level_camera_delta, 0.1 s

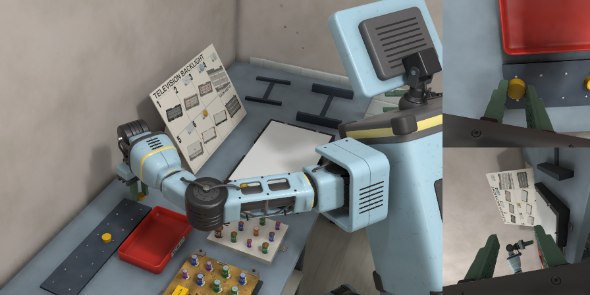R 576 867 1467, -99 8 14, 8 100 -3, 50. L -228 950 1082, -1 100 0, -67 -1 -74, 25. Base. Camera 1025, 0 59 81, 100 -1 0

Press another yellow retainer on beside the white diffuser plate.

R500500500 L538490535500500500475 B500500500
